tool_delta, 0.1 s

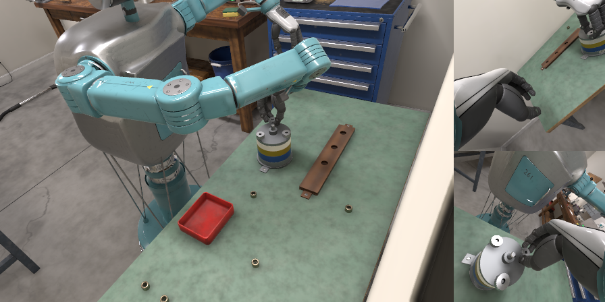R 55 500 691, 0 100 1, -62 -1 78, 16, tips 16 31 124, 25 62 125, 6 62 124. L 129 438 951, 0 100 0, -79 0 61, 27, tips 15 -26 125, 23 -68 126, 6 -68 126. Base. Camera 606, -9 65 75, 99 14 0

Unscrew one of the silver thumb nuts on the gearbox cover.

R501500492501501534502t500500500i500501500m500501500 L500500500500500500501t500500500i500500500m500500500 B500500500
